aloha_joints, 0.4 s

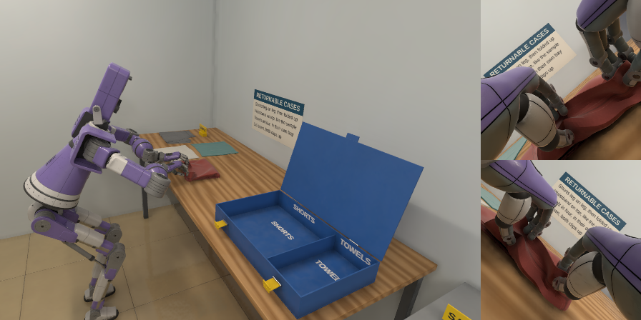R joints 96 42 -97 129 -19 -76 85, 525 -34 39, 63 8 -77, 73 28 63, 0, tips 16 46 122, 21 59 126, 4 56 124, -13 52 121. L joints 91 45 -89 125 -20 -71 84, 558 67 44, 67 -5 -75, -72 22 -66, 23, tips 15 -28 124, 21 -65 125, 4 -67 125, -12 -67 122. Torso joints 321. Base. Camera 75 -1614 789, 43 83 -37, 90 -44 6
[1.593, 0.784, -1.550, 2.190, -0.355, -1.243, 1.466, 0.24, 0.015, -0.028, 0.124, 0.021, -0.065, 0.125, 0.004, -0.067, 0.125, -0.012, -0.067, 0.122, 1.679, 0.728, -1.686, 2.258, -0.329, -1.322, 1.490, 0.00, 0.016, 0.046, 0.122, 0.021, 0.059, 0.126, 0.004, 0.056, 0.124, -0.013, 0.052, 0.121, 0.321, 0.000, 0.000, 0.000]

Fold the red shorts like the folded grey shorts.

[1.588, 0.787, -1.551, 2.202, -0.360, -1.253, 1.464, 0.32, 0.015, -0.024, 0.124, 0.021, -0.070, 0.125, 0.004, -0.070, 0.125, -0.012, -0.071, 0.122, 1.675, 0.729, -1.687, 2.267, -0.333, -1.329, 1.488, 0.00, 0.017, 0.054, 0.119, 0.020, 0.048, 0.123, 0.004, 0.054, 0.124, -0.013, 0.052, 0.121, 0.321, 0.000, 0.000, 0.000]
